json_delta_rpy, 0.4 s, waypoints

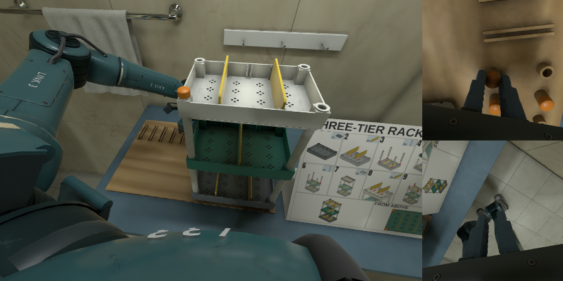R 330 -279 253, 1 1 -100, -43 -90 -1, 14. L 495 327 38, 0 -1 -100, 100 2 0, 20. Base. Head 29 47. Camera 99 38 553, 60 33 -73, 48 -88 0

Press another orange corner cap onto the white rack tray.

{"right": {"position": {"x": 0.0, "y": -0.2, "z": 0.1}}, "left": {"position": {"x": 0.0, "y": -0.1, "z": 20.0}, "rotation": {"roll": 0.0, "pitch": -0.1, "yaw": 0.0}, "grip": 0.00}, "head": {"pan": -0.1, "tilt": 0.0}}
